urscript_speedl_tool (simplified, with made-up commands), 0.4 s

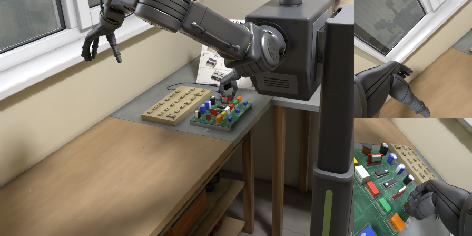R 154 750 1675, 1 100 -4, -96 2 27, 11, tips 12 27 104, 20 50 105, 4 51 104, -9 36 47, -18 35 43. L -239 380 1188, 0 100 0, 86 0 -51, 81, tips 13 10 103, 18 -89 104, 3 -90 105, -11 -90 102, -24 -88 86. Base. Camera 796, -4 44 90, 100 9 0

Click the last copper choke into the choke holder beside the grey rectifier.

right: speedl(in_tool([0.001, 0.000, -0.026, 0.00, 0.00, 0.00]), a=5)
right: rq_move(255)
right: set_thumb([-0.001, 0.002, -0.003])
right: set_index([0.000, 0.000, 0.000])
right: set_middle([0.000, 0.000, 0.000])
right: set_ring([0.000, 0.000, 0.000])
right: set_little([0.000, 0.000, 0.000])
left: speedl(in_tool([-0.001, 0.000, 0.000, 0.00, 0.00, 0.00]), a=5)
left: rq_move(0)
left: set_thumb([0.000, 0.000, 0.000])
left: set_index([0.000, 0.000, 0.000])
left: set_middle([0.000, 0.000, 0.000])
left: set_ring([0.000, 0.000, 0.000])
left: set_little([0.000, 0.000, 0.000])
set_base([0.000, 0.000, 0.000])
